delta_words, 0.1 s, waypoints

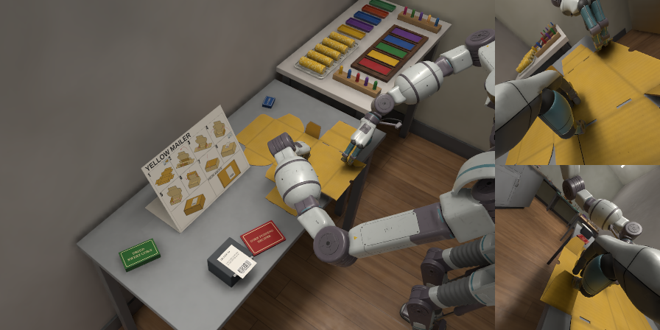R 420 1477 1340, -31 94 -18, -59 -33 -74, 7, tips 23 47 150, 30 73 153, 6 77 153. L 201 1505 1325, -5 100 8, -63 3 -78, 42, tips 22 -27 152, 30 -90 154, 6 -89 154. Base. Camera 1528, 0 75 66, 100 0 0

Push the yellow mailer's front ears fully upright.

R left 5 down 13 near 3 tipaway 0 open 6t499496502i500501501m500500500 L left 2 down 14 near 1 ccw 1 close 11t501489499i500509499m500505500 B500500500
